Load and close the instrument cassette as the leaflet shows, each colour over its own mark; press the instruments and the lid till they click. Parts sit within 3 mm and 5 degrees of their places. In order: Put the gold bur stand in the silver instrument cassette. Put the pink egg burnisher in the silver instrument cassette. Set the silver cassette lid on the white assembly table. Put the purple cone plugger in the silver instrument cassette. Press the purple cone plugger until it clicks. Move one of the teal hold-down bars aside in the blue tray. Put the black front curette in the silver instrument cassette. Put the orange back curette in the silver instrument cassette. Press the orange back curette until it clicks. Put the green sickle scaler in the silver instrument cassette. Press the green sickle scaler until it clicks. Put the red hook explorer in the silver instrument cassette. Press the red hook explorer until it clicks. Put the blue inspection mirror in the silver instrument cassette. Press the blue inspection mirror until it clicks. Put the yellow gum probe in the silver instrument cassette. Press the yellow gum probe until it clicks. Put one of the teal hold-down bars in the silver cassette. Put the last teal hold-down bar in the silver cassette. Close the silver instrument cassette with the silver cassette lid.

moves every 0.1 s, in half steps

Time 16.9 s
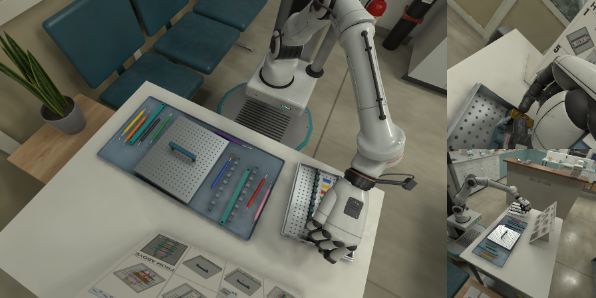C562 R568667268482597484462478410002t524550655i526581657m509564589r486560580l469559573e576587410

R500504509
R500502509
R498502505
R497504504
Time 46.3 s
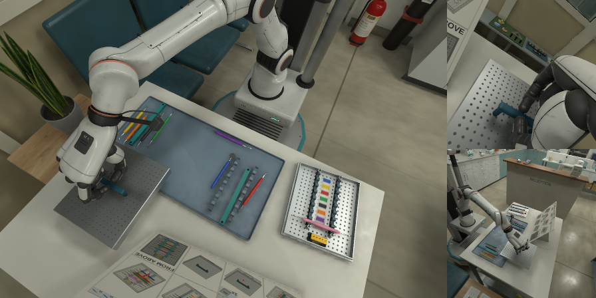C562 R427648296494599491445490417000t525551654i526581657m510564589r486561580l469560572e521587407

R460510412
R467512434495500503500
R473512455
R484508477
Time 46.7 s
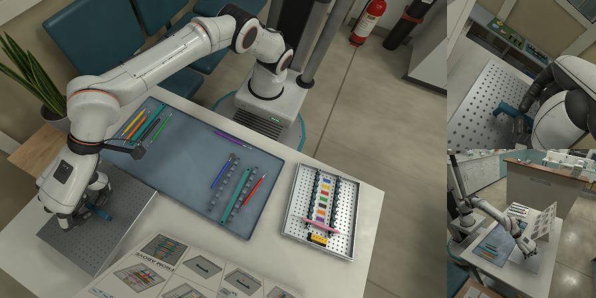C562 R420652284494599491445489417001t525551654i526581657m510564589r485561579l469560572e510601395

hold
hold
hold
hold
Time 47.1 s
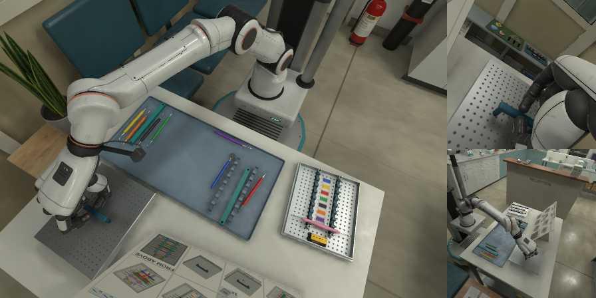C562 R420652283493599489445488417001t525551654i526581657m510564589r485561579l469560572e510601394

R499510498503500505500
R498524496504500509500
R501532497504502507500
R502528499
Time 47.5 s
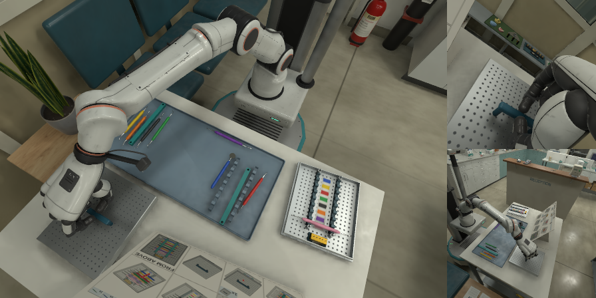C562 R419658282489599492445487417001t525551654i526581657m510564589r485561579l469560572e511601393

R501514502
R499502503501500502500
hold
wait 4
R504496503
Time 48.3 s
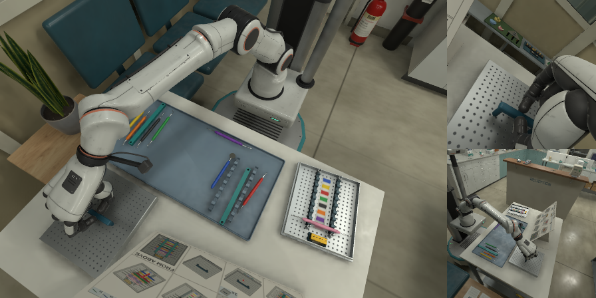C562 R419660282488599492445487417001t525551654i526581657m510564589r485561579l469560572e511601393

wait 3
R501498502t501504498i501497498
Rt500501500i500499500
Rt500499500i500501500
Rt500498500i500502500
hold
hold
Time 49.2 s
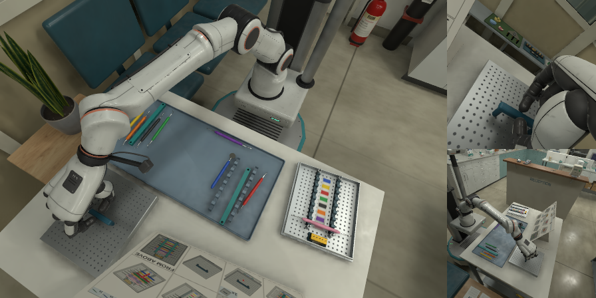C562 R419659282488599492445487417004t524548654i526583657m510564589r485561579l469560572e512601393

R501490502
R501474502t500501500i499501500m500499504r500499502l500499502
R504452503m500499507r500500505l500500504
R504430504498500501500i500501500m500497510r500498505l500498505
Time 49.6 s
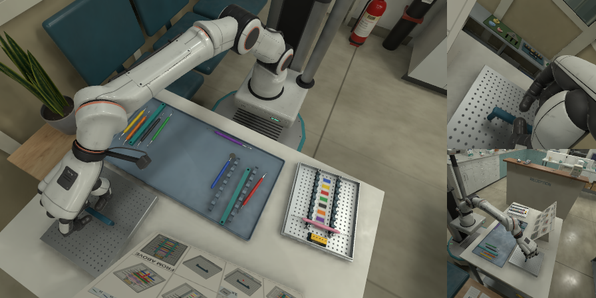C562 R419653283488599492445487417003t525549654i525584657m510563594r485560583l468559575e511601393

R518416513495500503500m499499510r501495506l501497508
R537414529491498505500m499500507r500497506
R551422539488498508500m500500503r500498505l501500504
R556448544485498510500m500500503l501500502
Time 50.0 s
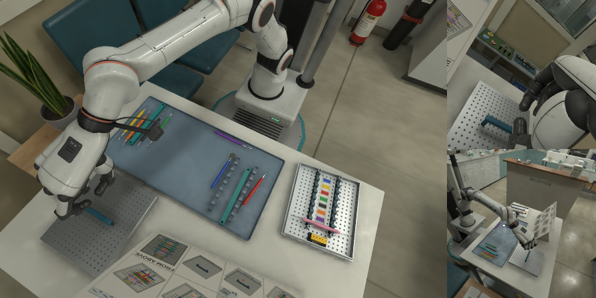C562 R427635288483597484447478418002t525549654i526585657m509562603r486556590l469557582e520590402

R558474545484498508500r500500503l501500502
R559484546484498508500
R565486550484498508500r500501502l500499501
R573494555482498509500r500501502
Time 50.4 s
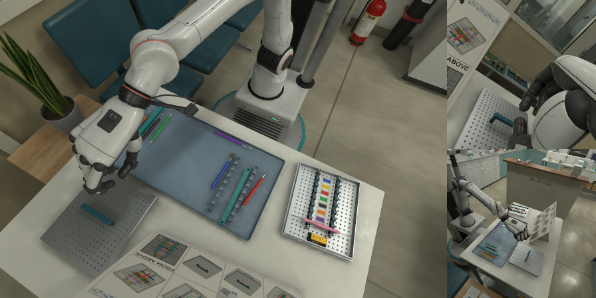C562 R441632298476593471450463422002t525549654i526585657m509562605r486557593l469556584e536577419

R579498559480498510500m500500501
R583500563484498508500
R591500569488496504500l501500500
R594500571499496498500
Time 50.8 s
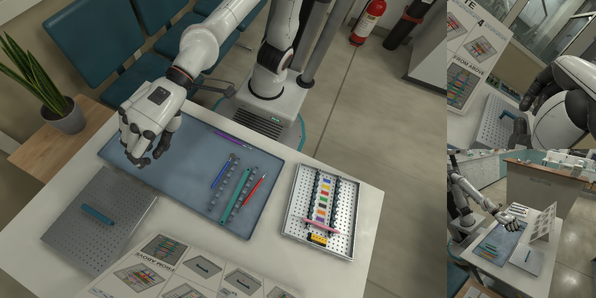C562 R459631311471587460454450427002t525549654i526585657m509561605r486557594l470555584e553572439

R594502571507496492500
R580502561514496488500
R565502548520496486500
R554502540523498484500
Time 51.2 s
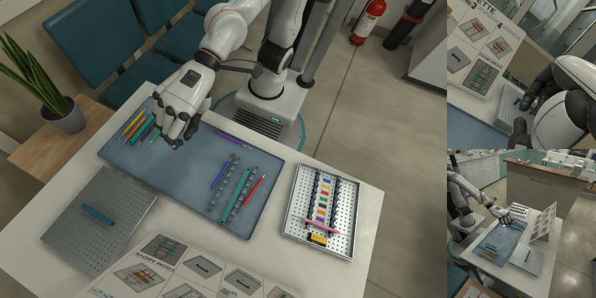C562 R476632324477592467452460422002t525549654i526585657m509561605r486557594l470555584e565573453

R560502544529498481500
R574502553537498477500
R585504562546498470500
R591510566549498469500
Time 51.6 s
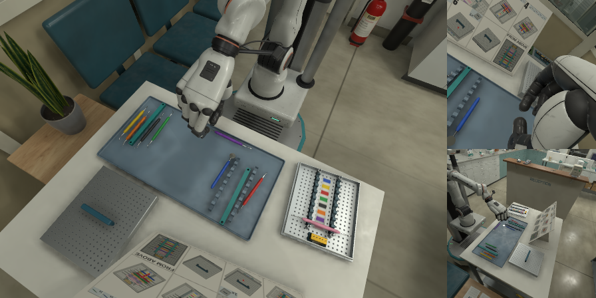C562 R494634337494599492449490415002t525549654i526585657m509561605r486557594l470555584e568574459

R584520561547498469500
R570532550541498475500
R548540534530498480500
R527540518521498487500
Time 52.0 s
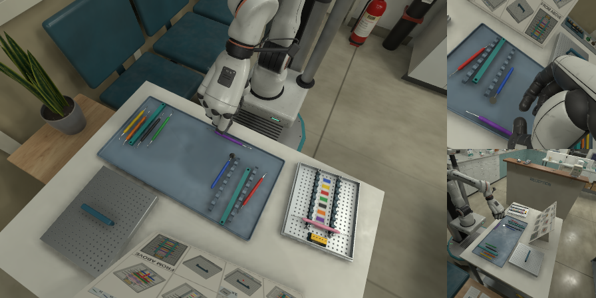C562 R508641348509598516450518415002t525549654i526585657m509561605r486557594l470555584e566574459

R511532508
hold
hold
hold
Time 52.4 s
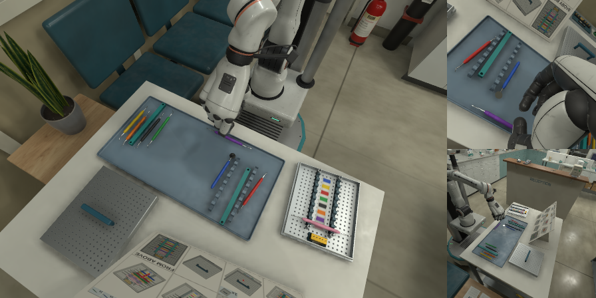C562 R509644348510598519451521415002t525549654i526585657m509561605r486557594l470555584e565574458

R498500501
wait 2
R499500498
R497500499
R498500501
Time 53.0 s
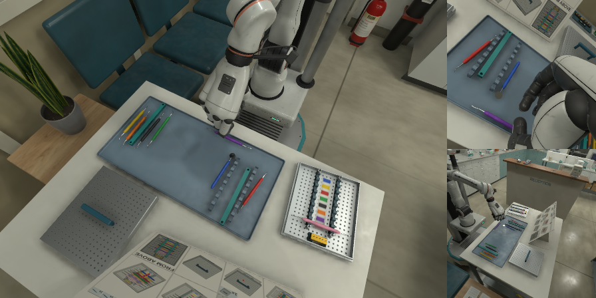C562 R509644348510598519451521415002t525549654i526585657m509561605r486557594l470555584e565574457

hold
hold
R493512504501504497500
R485526505501506497500
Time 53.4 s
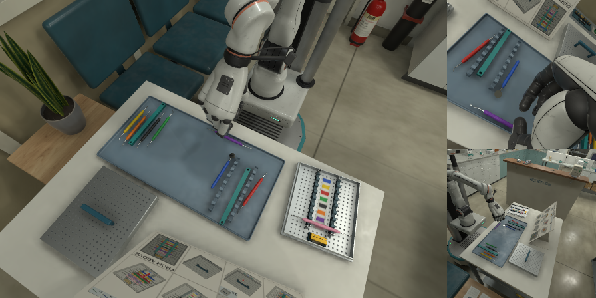C562 R508646348512598519450522416002t525549654i526585657m509561605r486557594l470555584e565574457

R487538505502506499500
R493544504
R498546501
R500544500498500501500
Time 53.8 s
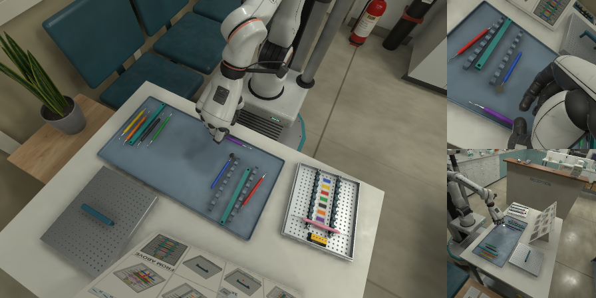C562 R507656349512597519448523418002t525549654i526585657m509561605r486557594l470555584e564573455

R500542500
R499542503
R499542503
R500542500
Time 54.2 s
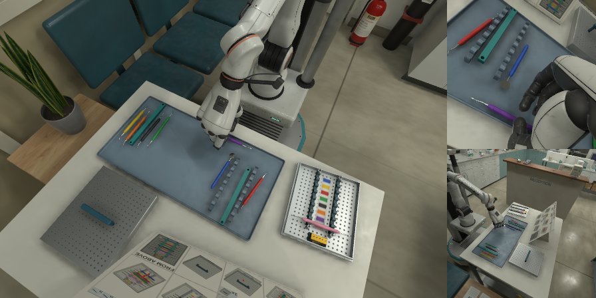C562 R507665349512597519448523417002t525549654i526585657m509561605r486557594l470555584e563573454

R500540500
R501534502
R500518500
R500504500
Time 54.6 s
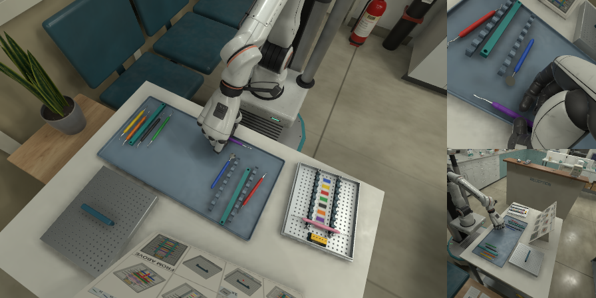C562 R507671349512597519448522417002t524549654i526584656m509561605r486557594l470555584e563573453

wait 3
R499498498
R499498498496500502500
R497498499493500504500i499500500
R498498501493500504500
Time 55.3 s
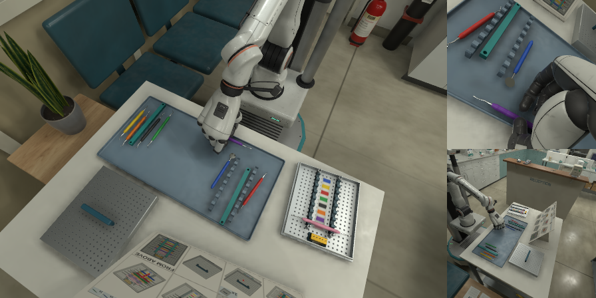C562 R507670348511598516448519417002t524549654i525584657m509561605r486557594l470555584e563573454

R500500500493500504500
R498500496
R497500495
R496502496
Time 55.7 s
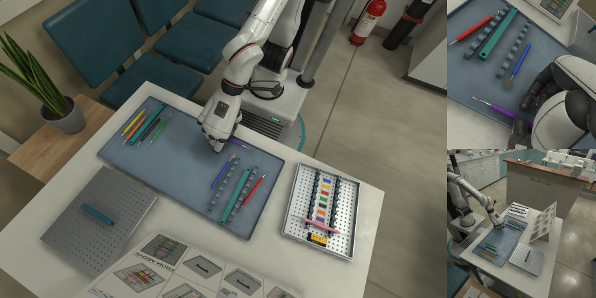C562 R506671347509599513448516416002t524549654i525584657m509561605r486557594l470555584e564573455

R497502499
hold
hold
hold
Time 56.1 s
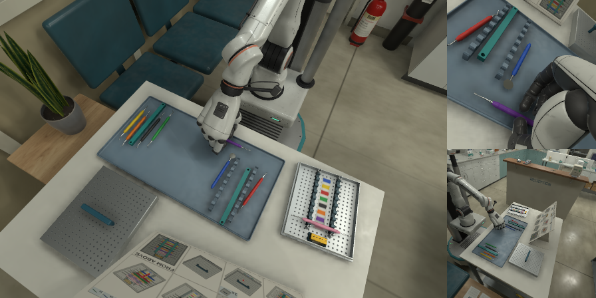C562 R506671347509599513448516416002t524549654i525584656m509561605r486557594l470555584e564573455

hold
hold
Rt500505500i501495500
hold
Ri501495500
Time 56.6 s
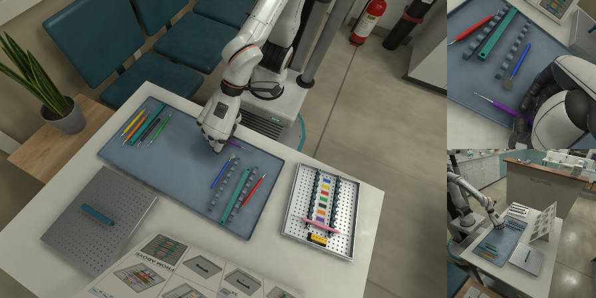C562 R506671347509599513448516416000t524553654i526580657m509561605r486557594l470555584e564573455

R500500500t500503500i500495500
Rt500499500i499500500
Rt500502498i500498498m500500499r500500498l500500499
Rt501505497i501495497m500500495r500500496l501500496
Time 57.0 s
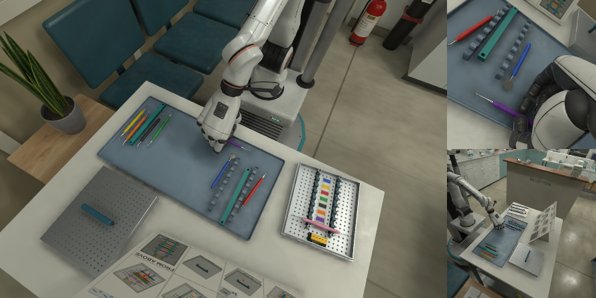C562 R506671347509599513448516416000t524554654i526579657m509561605r486557594l470555584e564573455

Rt501506497i501493497r500500496
R501492502m500500495r500500496l501501496
R501478502t501507497m500500495r500500496l501501496
R507462492499500503500r500500496
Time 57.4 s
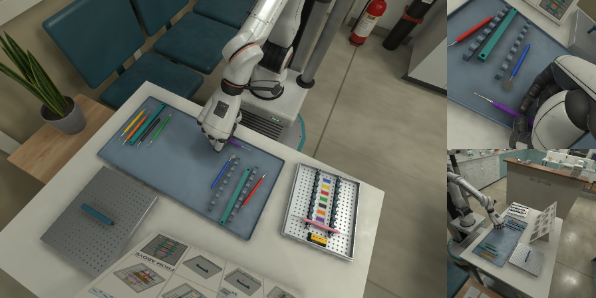C562 R506669347509599513448516416000t524553654i526579657m509562599r486557588l470556579e564573455

R523452479496500504500m500500496r500501496l500501497
R543452461491498504500m500500496r500501496l500501497
R564458441489496505500
R577472430487496506500m500500496r499501496l500501497
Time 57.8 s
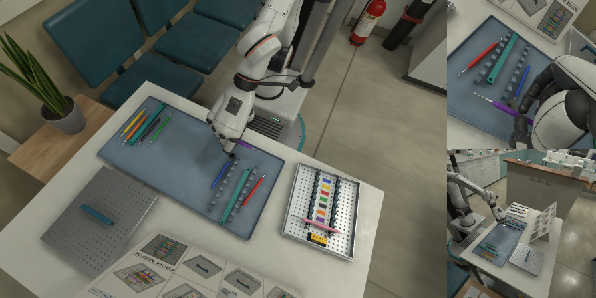C562 R514659338505600508448509415000t524554654i526579657m509562593r486558583l470557575e563574458

R583484425484494508500
R586492421484494508500m500501497r499502498l500501498
R586496421483496506500
R586498421483496506500m500502499r500502499l500501499
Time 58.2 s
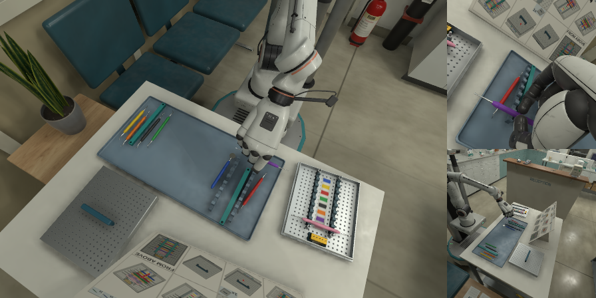C562 R533657321498600497451496413000t524554654i526579657m509563590r486559580l469559573e558573455

R586500421481494507500
R586502421481494507500
R584502422480494505500
R586504421482494505500
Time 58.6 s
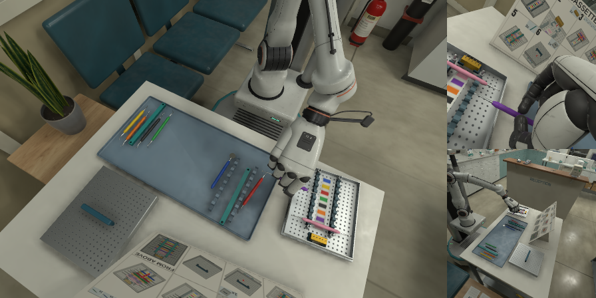C562 R551657302492598485455483412000t524554654i526579657m509564589r486560580l469560572e556572443

R583506425482496505500
R575510431483496506500
R564514441485496505500
R546516454488496504500
